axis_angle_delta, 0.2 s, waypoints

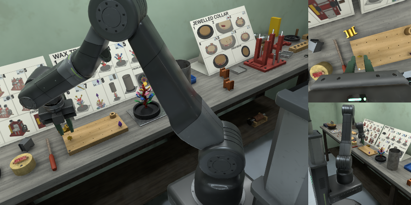R 477 358 70, 16 -3 -99, -15 -99 1, 25. Base. Camera -280 338 584, 76 -35 -54, -47 -88 -10

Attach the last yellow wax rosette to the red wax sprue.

position: 0.1 0.1 -0.9; rotation: 0.84 0.06 0.54 0.2
base: 0.0 0.0 0.0
